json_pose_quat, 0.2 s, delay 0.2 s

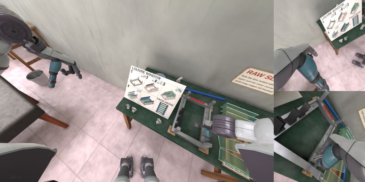R 218 -459 59, -48 -11 -87, 78 -52 -36, 1, tips 20 41 153, 25 68 154, 9 56 78. L 445 371 364, -37 20 -91, -80 43 42, 85, tips 22 14 152, 22 -130 153, 9 -54 93. Base. Head 0 54. Camera 116 1 728, 58 0 -81, 0 -100 0
{"right": {"position": [0.218, -0.459, 0.059], "rotation": [0.073, -0.836, -0.486, 0.244], "gripper": 0.001, "thumb": [0.020, 0.041, 0.153], "index": [0.025, 0.068, 0.154], "middle": [0.009, 0.056, 0.078]}, "left": {"position": [0.445, 0.371, 0.364], "rotation": [0.110, 0.499, -0.839, -0.185], "gripper": 0.085, "thumb": [0.022, 0.014, 0.152], "index": [0.022, -0.130, 0.153], "middle": [0.009, -0.054, 0.093]}, "base": [0.000, 0.000, 0.000], "head": [0.002, 0.951]}

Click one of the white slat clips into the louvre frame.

{"right": {"position": [0.217, -0.460, 0.065], "rotation": [0.072, -0.836, -0.486, 0.243], "gripper": 0.000, "thumb": [0.024, 0.061, 0.147], "index": [0.028, 0.050, 0.147]}, "left": {"position": [0.445, 0.371, 0.365], "thumb": [0.021, 0.014, 0.152], "index": [0.021, -0.129, 0.152], "middle": [0.008, -0.055, 0.093]}}
